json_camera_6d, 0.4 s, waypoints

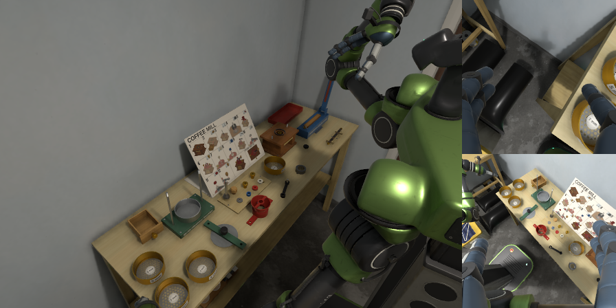R 340 -266 828, -67 63 39, -22 -67 71, 126, tips 0 -75 146, 12 74 147, -12 74 147. L -279 475 767, -54 56 63, 17 -66 74, 111, tips 0 64 146, 12 -64 147, -12 -64 147. Base. Camera 1765, -1 -78 -62
{"right": {"position": [0.340, -0.266, 0.828], "rotation": [-0.714, -0.392, -0.580, -0.215, -0.666, 0.715], "gripper": 0.126, "thumb": [0.000, -0.075, 0.146], "index": [0.012, 0.074, 0.147], "middle": [-0.012, 0.074, 0.147]}, "left": {"position": [-0.279, 0.475, 0.767], "rotation": [-0.821, -0.509, -0.260, 0.174, -0.655, 0.735], "gripper": 0.111, "thumb": [0.000, 0.064, 0.146], "index": [0.012, -0.064, 0.147], "middle": [-0.012, -0.064, 0.147]}, "base": [0.000, 0.000, 0.000]}

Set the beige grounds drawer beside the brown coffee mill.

{"right": {"position": [0.340, -0.266, 0.828], "rotation": [-0.713, -0.393, -0.581, -0.215, -0.666, 0.714], "gripper": 0.126, "thumb": [0.000, -0.075, 0.146], "index": [0.012, 0.074, 0.147], "middle": [-0.012, 0.074, 0.147]}, "left": {"position": [-0.297, 0.373, 0.891], "rotation": [-0.794, -0.607, -0.032, 0.417, -0.582, 0.698], "gripper": 0.110, "thumb": [0.000, 0.065, 0.146], "index": [0.012, -0.063, 0.147], "middle": [-0.012, -0.063, 0.147]}, "base": [0.000, 0.000, 0.000]}
